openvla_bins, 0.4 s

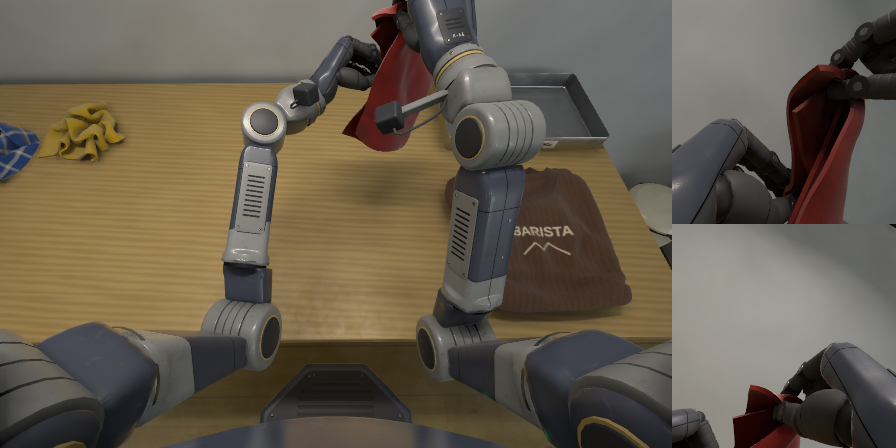R 88 -282 457, -23 -47 85, -13 -85 -51, 0, tips 14 53 123, 15 67 125, 6 46 64, -10 43 56, -22 42 51. L 87 -261 557, 93 -3 36, 1 100 6, 0, tips 16 -36 125, 21 -51 126, 7 -49 126, -12 -47 122, -28 -49 109. Base. Head 0 60. Camera 1483, 0 -50 -87

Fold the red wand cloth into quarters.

128 128 129 126 126 129 0 128 128 128 128 128 128 128 128 128 128 128 128 128 128 128 125 128 128 128 124 128 0 128 128 128 128 128 128 128 128 128 128 128 128 128 128 128 128 128 128 128 128
